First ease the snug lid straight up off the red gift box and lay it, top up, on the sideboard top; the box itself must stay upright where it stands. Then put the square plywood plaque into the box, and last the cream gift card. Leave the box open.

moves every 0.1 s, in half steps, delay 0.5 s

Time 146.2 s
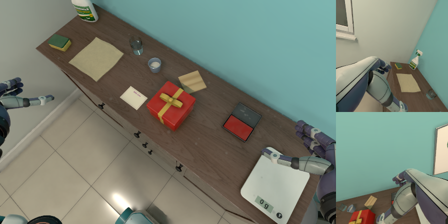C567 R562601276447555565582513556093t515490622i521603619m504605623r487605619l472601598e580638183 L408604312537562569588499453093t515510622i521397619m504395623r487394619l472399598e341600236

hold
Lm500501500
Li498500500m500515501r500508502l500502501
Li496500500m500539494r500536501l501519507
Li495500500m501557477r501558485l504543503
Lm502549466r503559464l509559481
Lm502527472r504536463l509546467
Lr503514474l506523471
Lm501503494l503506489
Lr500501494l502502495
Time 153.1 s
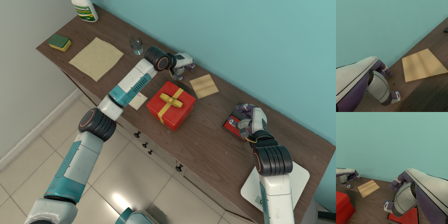C567 R556655312454575547564492576035t515523622i521572623m504572623r488573620l473573607e569660197 L517682372516599497425510435024t514482622i515422623m506464587r492469578l482468571e434651302

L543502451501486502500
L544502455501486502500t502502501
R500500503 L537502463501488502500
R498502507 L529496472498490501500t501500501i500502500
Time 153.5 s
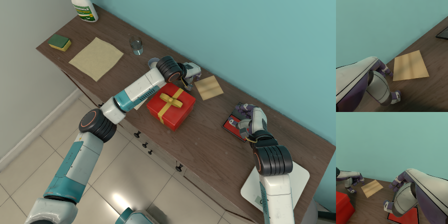C567 R556655312454575547564492576035t515523622i521572623m504572623r488573620l473573607e569660197 L524682360510599495433503426024t514482622i515422623m506464587r492469578l482468571e434653302

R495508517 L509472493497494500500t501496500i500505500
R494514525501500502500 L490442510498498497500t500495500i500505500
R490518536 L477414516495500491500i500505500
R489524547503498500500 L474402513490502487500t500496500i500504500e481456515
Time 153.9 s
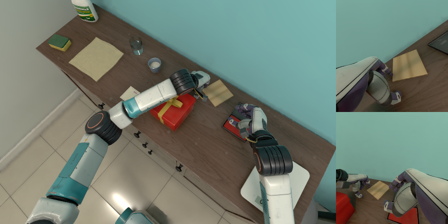C567 R556655312454575547564492576035t515523622i521572623m504572623r488573620l473573607e569660197 L533682350510600497441503419026t515484622i515422623m506464587r492469578l482468571e439655301

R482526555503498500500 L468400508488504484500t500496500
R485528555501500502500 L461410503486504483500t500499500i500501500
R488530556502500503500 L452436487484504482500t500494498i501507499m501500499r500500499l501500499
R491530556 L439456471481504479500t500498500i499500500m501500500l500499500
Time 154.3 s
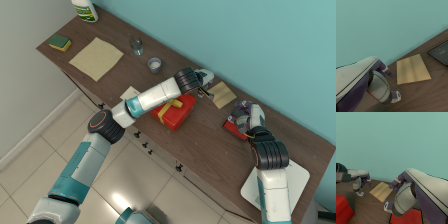C567 R555657317453575547564492576035t515523622i521572623m504572623r488573620l473573607e568660200 L535674350511599496444503417020t515480622i515427623m506464587r492469578l482468571e442652301

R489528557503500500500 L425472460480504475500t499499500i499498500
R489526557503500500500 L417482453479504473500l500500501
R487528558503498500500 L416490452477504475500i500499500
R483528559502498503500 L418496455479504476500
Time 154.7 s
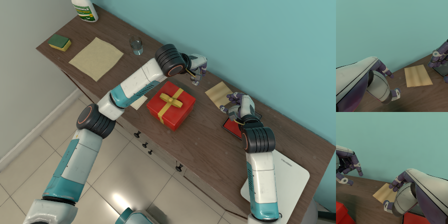C567 R551664329451573547563492577035t515522622i521572623m504572623r488573620l473573607e561661209 L526654351523596486443502418015t516477622i515430623m506464587r492469578l482468571e436645303

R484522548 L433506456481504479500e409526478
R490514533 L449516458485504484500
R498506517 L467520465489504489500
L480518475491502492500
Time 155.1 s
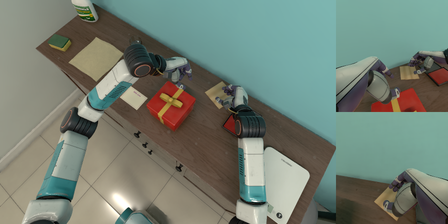C567 R549670341450572548562491578035t515522622i521572623m504572623r488573620l473573607e553659218 L511648341540587472441501420013t515475622i515430623m507464587r492469578l481468570e418651304

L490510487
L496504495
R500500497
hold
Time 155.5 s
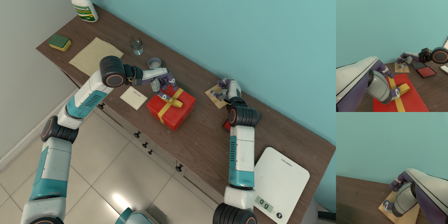C567 R547675350449571548562492578035t515522622i521572623m504572623r488573620l473573607e544655227 L499649332550578462439500421013t515475622i515430623m507464587r492469578l481468571e398657299

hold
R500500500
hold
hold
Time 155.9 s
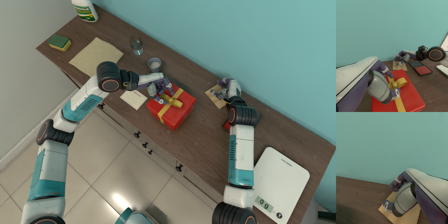C567 R547675351449571548562492578035t515522622i521572623m504572623r488573620l473573607e543655228 L496652329553574458438500421013t515475622i515430623m507464587r492469578l481468571e393659296

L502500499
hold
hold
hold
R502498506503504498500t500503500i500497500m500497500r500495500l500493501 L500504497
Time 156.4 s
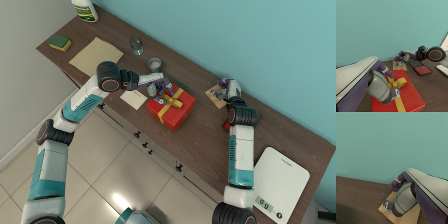C567 R547675351449571548562492578035t515522622i521572623m504572623r488573620l473573607e543655228 L496652329553574458438499421013t515475622i515430623m507464587r492469578l481468571e393659297

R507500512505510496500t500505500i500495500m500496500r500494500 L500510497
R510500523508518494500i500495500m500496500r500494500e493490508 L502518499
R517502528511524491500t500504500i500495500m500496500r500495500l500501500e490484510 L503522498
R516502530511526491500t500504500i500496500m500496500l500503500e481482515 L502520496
